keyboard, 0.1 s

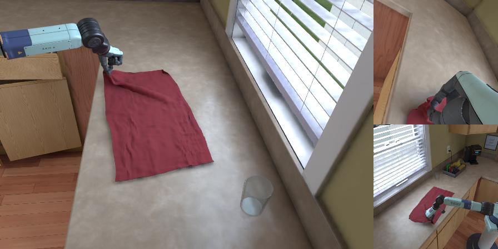R -270 631 1042, 0 100 -1, 29 1 96, 0, tips 16 40 123, 17 54 124, 7 45 63, -10 43 56, -22 42 51. Camera 1614, 4 65 76, 100 -7 0

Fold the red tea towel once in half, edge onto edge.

> d6 r15 s16 q3
